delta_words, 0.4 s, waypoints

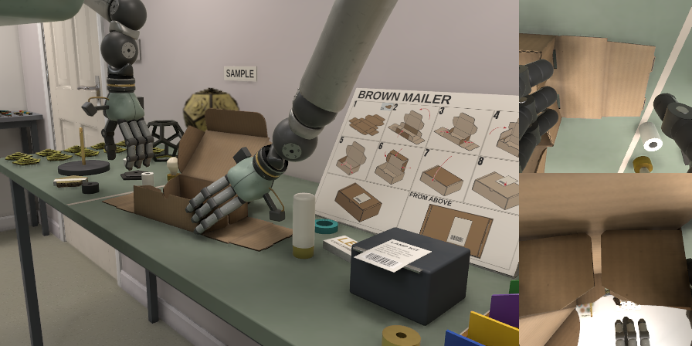R -75 284 887, -58 67 46, -62 0 -78, 126, tips 0 -81 141, 23 76 146, 0 68 145, -23 67 146. L -305 207 1025, -4 100 3, -77 -5 63, 80, tips 0 50 145, 23 -49 146, 0 -48 146, -23 -48 147. Base. Camera 322, 0 23 97, 100 0 0

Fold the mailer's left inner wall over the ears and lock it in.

R right 2 up 9 near 1 tipaway 3 tipleft 3 close 11t500511505i500500500m500491502r500488503 L left 14 up 2 away 71 tipnear 2 tipright 3 open 26t500514500i500487500m500486500r500486500 B500500500
